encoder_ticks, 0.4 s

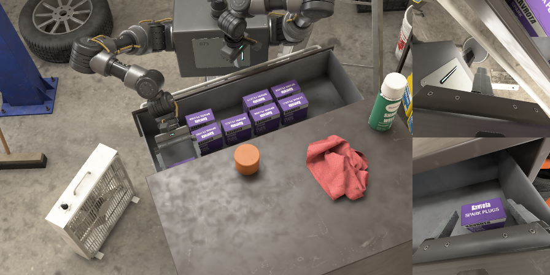R joints 131 31 -115 114 -46 -20 -27, 639 -132 1422, 79 29 -54, 35 -94 0, 110. L joints 150 12 -84 130 -55 58 99, 233 60 1436, -4 7 -100, 77 -63 -7, 0. Torso joints 935. Camera 1427 63 2869, -52 -7 -85, 0 100 -8
3544,2397,735,3344,1521,1818,1736,110,3753,2189,1095,3523,1419,2706,3172,0,935

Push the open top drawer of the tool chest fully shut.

3634,2384,768,3261,1476,1960,1725,110,3752,2188,1094,3522,1418,2705,3171,0,935
